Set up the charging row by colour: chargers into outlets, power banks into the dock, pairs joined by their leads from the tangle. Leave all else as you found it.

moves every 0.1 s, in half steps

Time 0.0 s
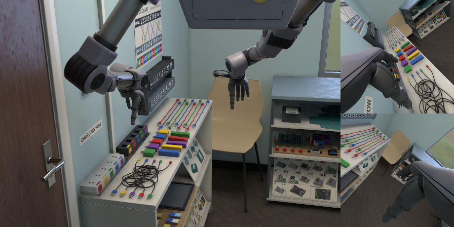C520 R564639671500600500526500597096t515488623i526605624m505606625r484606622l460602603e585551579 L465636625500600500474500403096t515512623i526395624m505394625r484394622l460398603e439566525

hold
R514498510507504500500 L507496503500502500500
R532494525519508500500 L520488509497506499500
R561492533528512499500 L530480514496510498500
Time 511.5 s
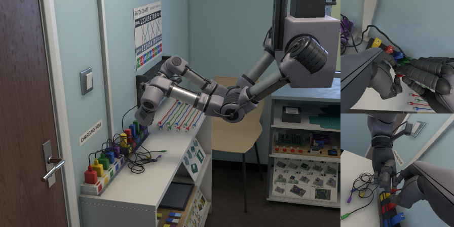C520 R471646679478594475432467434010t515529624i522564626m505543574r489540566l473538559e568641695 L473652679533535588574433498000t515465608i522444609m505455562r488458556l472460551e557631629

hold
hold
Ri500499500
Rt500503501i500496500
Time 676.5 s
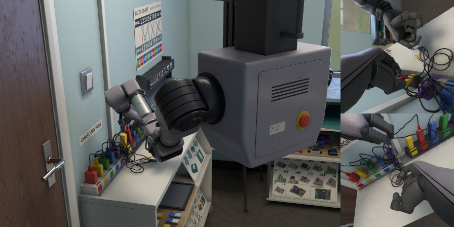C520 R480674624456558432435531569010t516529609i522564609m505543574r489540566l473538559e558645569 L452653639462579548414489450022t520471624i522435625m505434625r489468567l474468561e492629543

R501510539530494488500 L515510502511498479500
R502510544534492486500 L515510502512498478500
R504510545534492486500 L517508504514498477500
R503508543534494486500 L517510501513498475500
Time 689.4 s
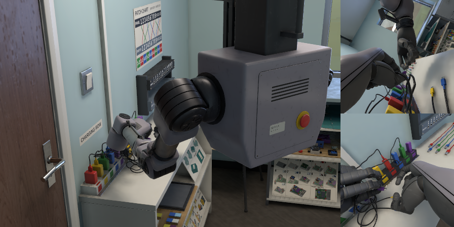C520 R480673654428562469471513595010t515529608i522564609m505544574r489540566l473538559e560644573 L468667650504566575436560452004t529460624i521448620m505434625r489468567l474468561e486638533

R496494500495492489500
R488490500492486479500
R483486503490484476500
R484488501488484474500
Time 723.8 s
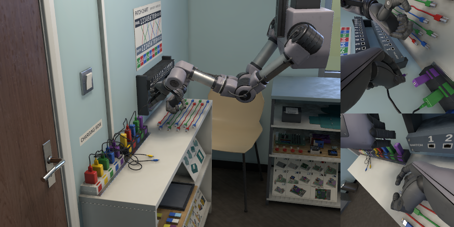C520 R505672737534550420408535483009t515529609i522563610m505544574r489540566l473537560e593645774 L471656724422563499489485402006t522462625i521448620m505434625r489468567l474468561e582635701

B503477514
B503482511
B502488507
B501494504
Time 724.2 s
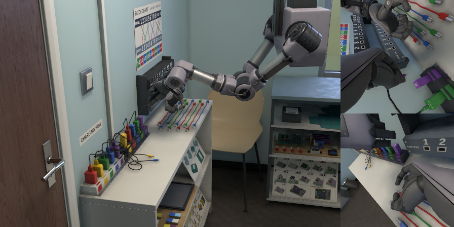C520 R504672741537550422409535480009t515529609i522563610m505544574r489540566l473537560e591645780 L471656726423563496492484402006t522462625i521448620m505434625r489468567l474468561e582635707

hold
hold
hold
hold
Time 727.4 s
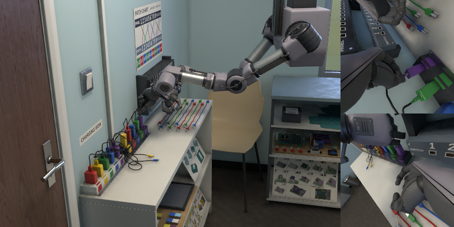C520 R501672738540550423410535476009t515529609i522563610m505544574r489540566l473537560e586641780 L458664721425565488498480402006t522462625i521448620m505434625r489468567l474468561e571624703

L500504500502500499500
L502508499
L502508499504500500500
L502510499
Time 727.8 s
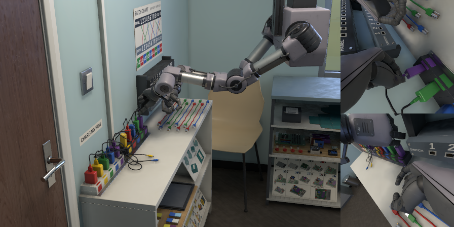C520 R501672738540550423410535476009t515529609i522563610m505544574r489540566l473537560e586641780 L458664722425565490498482402006t522462625i521448620m505434625r489468567l474468561e571624703

L502510499503500498500
L503510498
hold
hold
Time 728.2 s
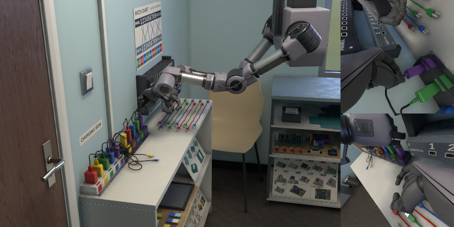C520 R501672738540550423410535476009t515529609i522563610m505544574r489540566l473537560e586641780 L458664722425565490498483402006t522462625i521448620m505434625r489468567l474468561e571624702

L502510499
hold
hold
Lt500494498m500507500
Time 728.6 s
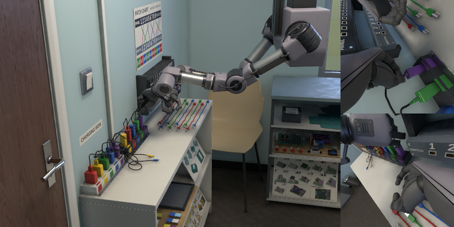C520 R501672738540550423410535476009t515529609i522563610m505544574r489540566l473537560e586641780 L458665722425565490498483402006t521462625i521448620m505435625r489468567l474468561e571624702

Lt501491496m500519493
Lt502486494m500518493
Lt503475489i499516489
Lt504466485i499514491
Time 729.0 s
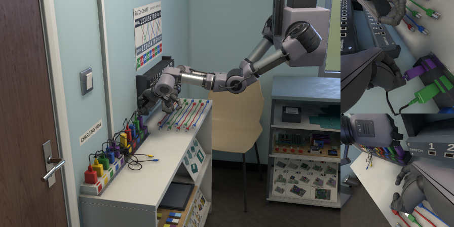C520 R501672738540550423410535476009t515529609i522563610m505544574r489540566l473537560e586641780 L458665722425566491498483401000t521467625i521453618m505453618r489468567l474468561e571624702

Lt505459480i499514491
Lt506457478i499514491
hold
hold
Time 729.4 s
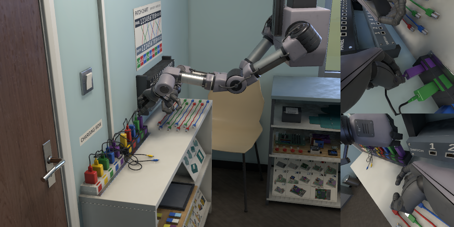C520 R501672738540550423410535476009t515529609i522563610m505544574r489540566l473537560e586641780 L458665721425566490498483402000t522462625i521449619m505453618r489468567l474468561e571624702

L503508501502500499500
hold
L502508499
hold
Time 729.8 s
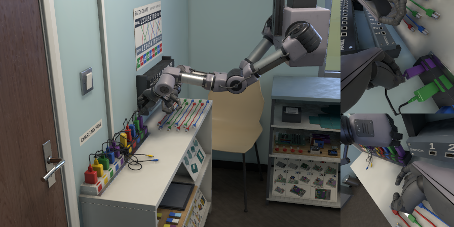C520 R501672738540550423410535476009t515529609i522563610m505544574r489540566l473537560e586641780 L458665721425566491498483401000t522462625i521448619m505453618r489468567l474468561e571624702

L502510499
L503512498
L503514498
L503518498
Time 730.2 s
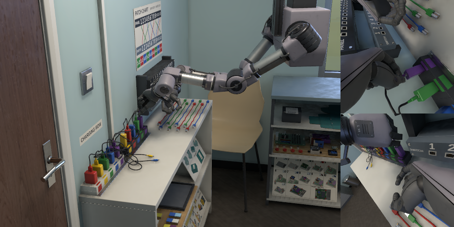C520 R501672738540550423410535476009t515529609i522563610m505544574r489540566l473537560e586641780 L458665721425565491498484401000t522462625i521448619m505453618r489468567l474468561e571625702

hold
hold
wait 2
L505516497
hold
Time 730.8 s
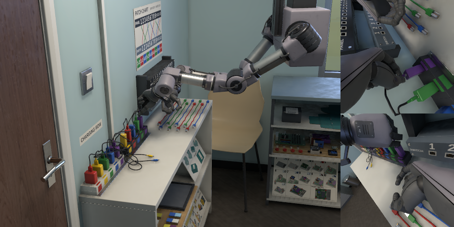C520 R501672738540550423410535476009t515529609i522563610m505544574r489540566l473537560e586641780 L458665721425565491498484401000t521462625i521448619m505453618r489468567l474468561e571625702

L505520497
L506522499
L506524499
hold
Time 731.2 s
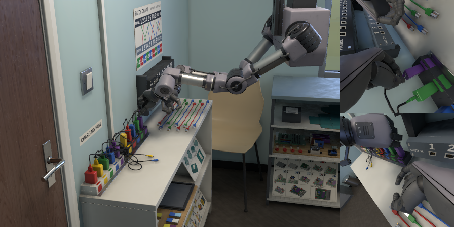C520 R501672738540550423410535476009t515529609i522563610m505544574r489540566l473537560e586641780 L458666721425565491498484401000t521462625i521448619m505453618r489468567l474468561e572625702

hold
hold
L508524497
L508528497
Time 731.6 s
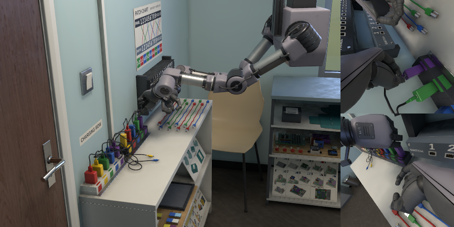C520 R501672738540550423410535476009t515529609i522563610m505544574r489540566l473537560e586641780 L458666721425565491498484401000t521462625i521448619m505453618r489468567l474468561e572625702

L508532497
L508534497
Lm500501499
Lm500502499
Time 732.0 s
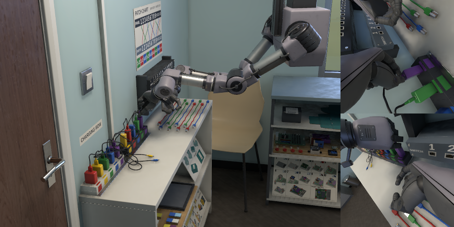C520 R501672738540550423410535476009t515529609i522563610m505544574r489540566l473537560e586641780 L458667721425565491498484401000t520461624i521448620m505453618r489468567l474468561e572625701

L510528496m500502498
Lm500503498
hold
L510532496
L511534495
hold
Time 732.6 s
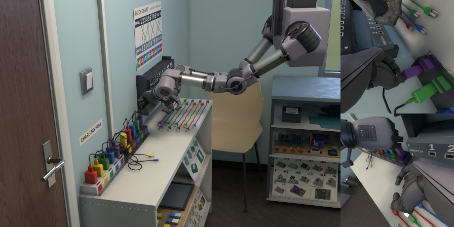C520 R501672738540550423410535476009t515529609i522563610m505544574r489540566l473537560e586641780 L458667721424565491498484401000t520461624i521448619m505454618r489468567l474468561e572625701

hold
hold
L508524497m500500501
L504516500499500498500
L503510501500500500500
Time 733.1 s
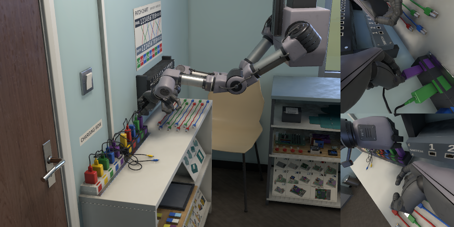C520 R501672738540550423410535476009t515529609i522563610m505544574r489540566l473537560e586641780 L458667721425565491498484401000t521461624i521447620m505453619r489468567l474468561e572625702

L501504502
L499502503m500501499
Lm500502497
hold
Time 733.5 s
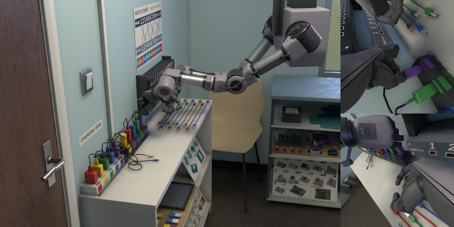C520 R501672738540550423410535476009t515529609i522563610m505544574r489540566l473537560e586641780 L458667722425565491498484401000t521461624i521447620m505453618r489468567l474468561e571624702

hold
Lt500499498i501488502m500482506
Lt497523498i501487501m500481507
Lt498521497i501488499m500480507
Lt498518498i501486500m500490502
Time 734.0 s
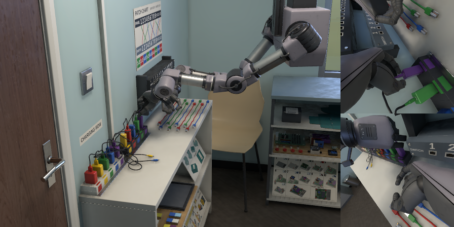C520 R501672738540550423410535476009t515529609i522563610m505544574r489540566l473537560e586641780 L458667722425565491498484401025t520476623i522437620m505434625r489468567l474468561e571624702

Lt500501501i502483501m500499500
Lt501494503i501494504m500503499
Lt501492503i499507503
Lt501494501i499511502
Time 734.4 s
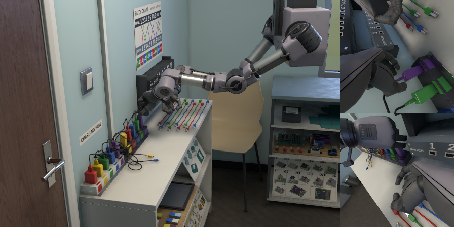C520 R501672738540550423410535476009t515529609i522563610m505544574r489540566l473537560e586641780 L458667722425565491498484401031t520475624i523427623m505433625r489468567l474468561e571624702

Li499507502
hold
hold
hold
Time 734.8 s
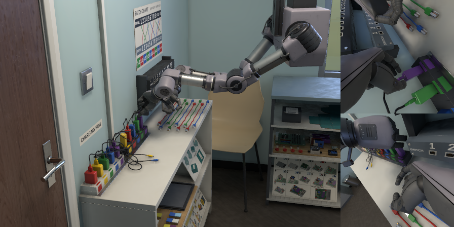C520 R501672738540550423410535476009t515529609i522563610m505544574r489540566l473537560e586641780 L458667722425565491498484401024t520472624i522434625m505434625r489468567l474468561e571624702

L509492499
L519484500
L528478504
L532474506
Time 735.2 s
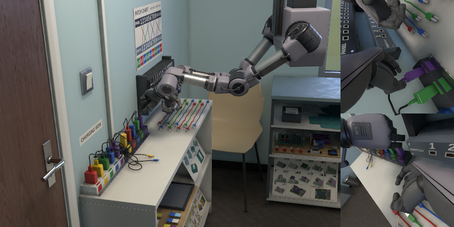C520 R501672738540550423410535476009t515529609i522563610m505544574r489540566l473537560e586641780 L461664722425565491498484401024t520472624i522434625m505434625r489468567l474468561e575628703

L530476502
L524480501
L513488501
hold
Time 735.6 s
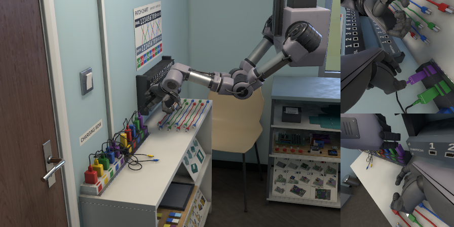C520 R501672738540550423410535476009t515529609i522563610m505544574r489540566l473537560e586641780 L466660723425565491498484401024t520472624i522434625m505434625r489468567l474468561e579632705

L500500500
hold
L505500497
L526496486
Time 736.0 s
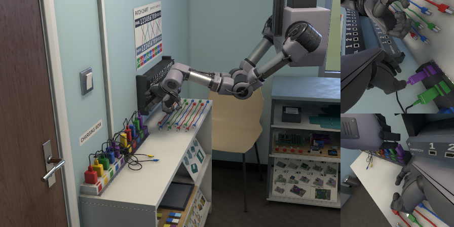C520 R501672738540550423410535476009t515529609i522563610m505544574r489540566l473537560e586641780 L467660723425565491498484401024t520472624i522434625m505434625r489468567l474468561e579633705

L551492475504500500500
L561484485516498492500
L558474502528496485500
L550466516533496481500
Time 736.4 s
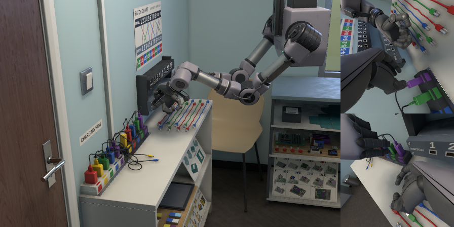C520 R501672738540550423410536476009t515529609i522563610m505544574r489540566l473537560e586641780 L478656720428569497499495400024t520472624i522434625m505434625r489468567l474468561e587640704

L547464522535496480500
L548460527537498479500
L547460530536500478500
L542460530534500479500
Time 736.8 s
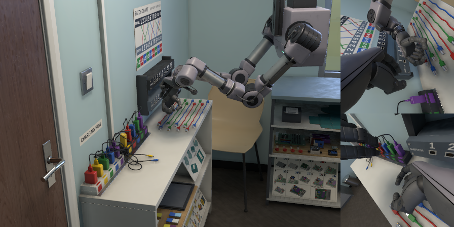C520 R501672738540550423410535476009t515529609i522563610m505544574r489540566l473537560e586641780 L489648726438577514502519402024t520472624i522434625m505434625r489468567l474468561e590643704

L540458534536500478500
L534458535536502478500
L530458536536502478500
R500500500 L521460537534502479500
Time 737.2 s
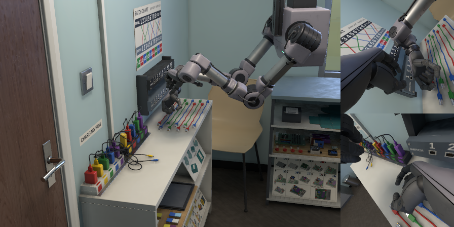C520 R501672738540550423410535476009t515529609i522563610m505544574r489540566l473537560e586641780 L496641733449580532506540409024t520472624i522434625m505434625r489468567l474468561e591644703

L515460538534502479500
L508460540537500479500
L506460539534500479500
L503462536532502480500
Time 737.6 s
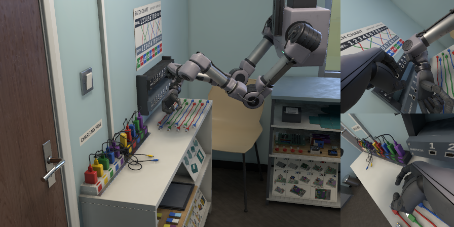C520 R501672738540550423410535476009t515529609i522563610m505544574r489540566l473537560e586641780 L499632742461576552513560421024t520472624i522434625m505434625r489468567l474468561e590643703

L501460535532502480500
L501468528528502480500
L501474521523502483500
L500486512514500491500
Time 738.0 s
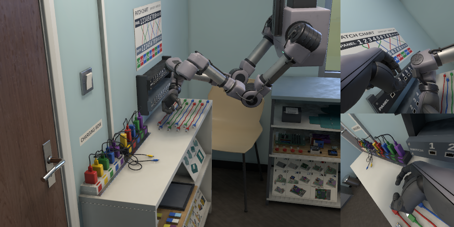C520 R501672738540550423410535476009t515529609i522563610m505544574r489540566l473537560e586641780 L500624750474568569523573436024t520472624i522434625m505434625r489468567l474468561e589642704

hold
hold
hold
B500501500
B500504498
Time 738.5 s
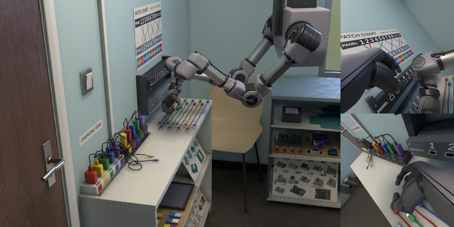C520 R501672738540550423410535476009t515529609i522563610m505544574r489540566l473537560e586641780 L500623750475567570524575438024t520472624i522434625m505434625r489468567l474468561e589642704

B500509496
B499514495
B499518493
B499522491
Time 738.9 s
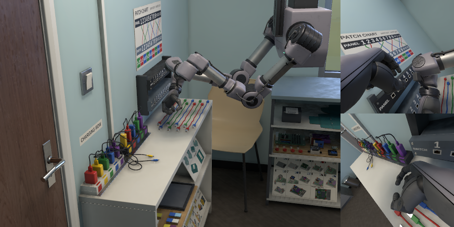C520 R501672735539550423409535477009t515529609i522563610m505544574r489540566l473537560e587641775 L501623747476567570523575437024t520472624i522434625m505434625r489468567l474468561e589642699

B499527489
L499498498 B499532487
B498536486
B498539485
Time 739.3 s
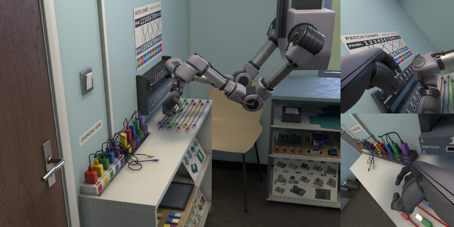C520 R502672727536550421409535480009t515529609i522563610m505544574r489540566l473537560e588641765 L501623739478567571521575437024t520472624i522434625m505434625r489468567l474468561e588642689

B498543483
B499547481
B498551479
B498555478
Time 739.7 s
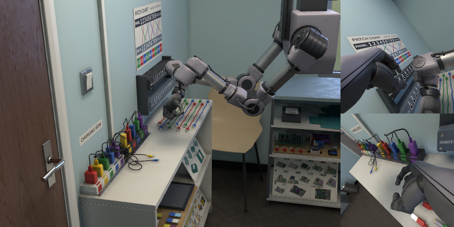C520 R502672716532550420408535485009t515529609i522563610m505544574r489540566l473537560e591641749 L502623728482567572517575436024t520472624i522434625m505434625r489468567l474468561e586642673

B498558476
B498561476
B498563475
B498566474
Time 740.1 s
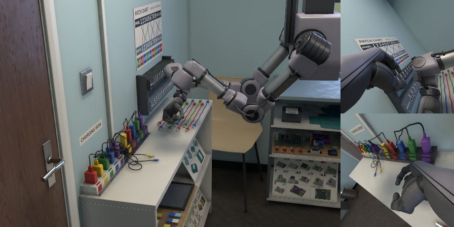C520 R501672701526550417407535492009t515529609i522563610m505544574r489540566l473537560e592641727 L502623713487567574512575435024t520472624i522434625m505434625r489468567l474468561e582642652

B498568472
B498571471
B498573470
B498573471
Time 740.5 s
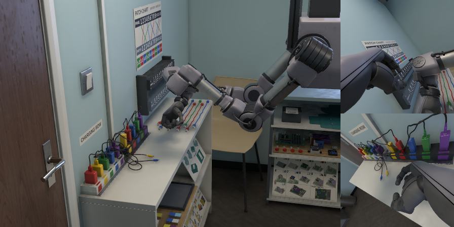C520 R499672684519550415406535500009t515529609i522563610m505544574r489540566l473537560e592641702 L501623696493567574507575434024t520472624i522434625m505434625r489468567l474468561e575642628

B498574471
B498577469
B498578469
B498578469
